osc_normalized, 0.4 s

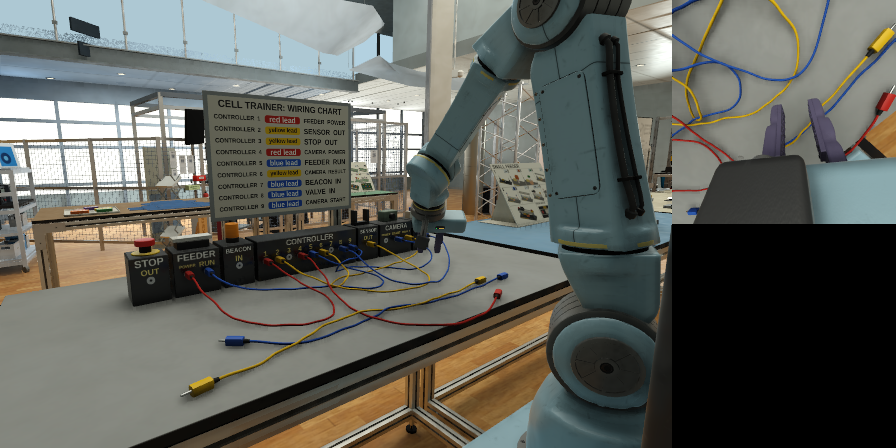R 453 -110 102, 36 -28 -89, -63 -77 -1, 25. Base. Camera -112 507 293, 81 -56 -17, -57 -82 -1

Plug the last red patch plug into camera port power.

[-0.470, -0.331, -0.100, -0.001, -0.004, -0.360, 0.31, 0.000, 0.000, 0.000]
